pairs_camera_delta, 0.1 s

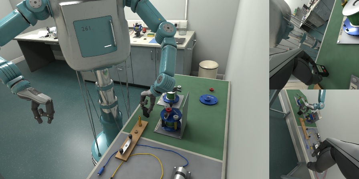R -356 122 705, 5 98 22, 99 -3 -13, 12, tips 15 28 124, 15 65 126, 7 44 74. L 59 106 965, -14 92 36, 64 36 -68, 20, tips 15 -21 124, 15 -69 125, 7 -44 66. Base. Camera 656, -9 -84 -53

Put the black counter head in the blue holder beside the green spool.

R: position x=+0 y=+0 z=+0 thumb thumb_x=+0 thumb_y=+0 thumb_z=+0 index index_x=+0 index_y=+0 index_z=+0 middle middle_x=+0 middle_y=-1 middle_z=-1 | L: position x=-1 y=-9 z=-6 rotation rx=-0.1 ry=-1.3 rz=-0.8 grip=-15 thumb thumb_x=+2 thumb_y=-15 thumb_z=-3 index index_x=+2 index_y=+14 index_z=-3 middle middle_x=+0 middle_y=+0 middle_z=-2 | base forward=+0 left=+0 turn_left=+0.0
